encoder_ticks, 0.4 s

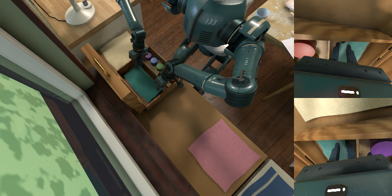R joints 113 48 -126 127 -106 55 -9, 412 -159 37, 30 14 -94, -95 -2 -30, 22. L joints 110 25 -119 120 -105 57 8, 411 47 39, 30 -14 -94, 95 0 31, 22. Torso joints 263. Base. Camera 635 324 829, -14 -33 -93, -77 63 -10
3338,2591,613,3498,841,2671,1945,22,3299,2334,689,3419,854,2693,2142,22,263,0,0,2048

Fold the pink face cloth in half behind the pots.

3370,2605,631,3516,887,2697,1928,22,3328,2345,712,3434,898,2713,2127,22,263,0,0,2048
